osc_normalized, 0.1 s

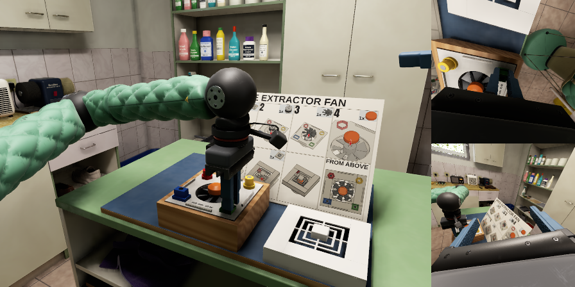R 691 -212 1265, 35 93 -7, 88 -30 37, 110. L 540 48 981, 0 1 -100, -99 -14 -1, 17. Camera 134 -225 1263, 76 57 -32, 60 -80 -2

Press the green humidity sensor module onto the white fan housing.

[0.000, 0.000, 0.000, 0.000, 0.000, 0.000, -1.00, 0.004, -0.003, -0.001, 0.000, 0.000, 0.000, 0.16]
